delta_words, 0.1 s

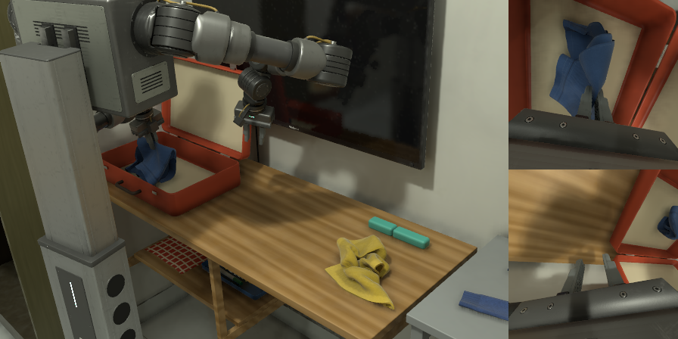R -50 721 1676, -7 94 34, -94 -17 28, 35. L -416 842 1959, 9 97 22, 71 -22 67, 7. Base. Camera 1727, -3 44 90, 100 7 0

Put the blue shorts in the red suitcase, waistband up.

R right 0 L right 16 down 10 away 15 tipaway 1 close 3 B500500500
